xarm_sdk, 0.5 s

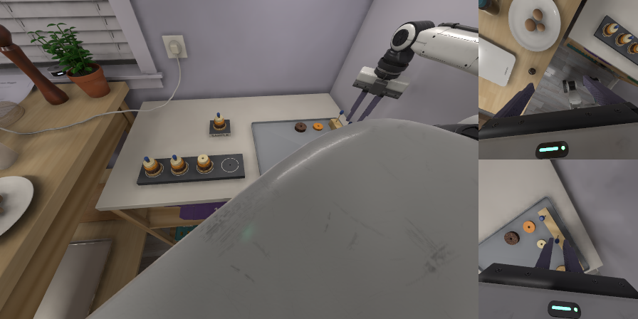R 205 -703 111, 0 0 -100, -98 -22 0, 25. L 428 242 317, 0 0 -100, 0 -100 0, 128. Base. Head -42 53. Camera 125 -49 517, 45 -40 -80, -67 -74 0
right.set_servo_cartesian([204.8, -702.6, 110.8, 180.0, 0.3, -77.4])
right.set_gripper_position(168)
left.set_servo_cartesian([427.5, 241.6, 317.0, 179.9, 0.0, 0.1])
left.set_gripper_position(850)
base.move(0.0, 0.0, 0.0)
head.move(-42.0, 53.0)

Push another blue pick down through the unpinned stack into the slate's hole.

right.set_servo_cartesian([203.5, -702.3, 88.6, 180.0, 0.2, -77.4])
left.set_servo_cartesian([427.5, 241.4, 317.0, 179.9, 0.0, 0.1])
base.move(-0.1, 0.0, 0.0)
head.move(-41.9, 53.0)
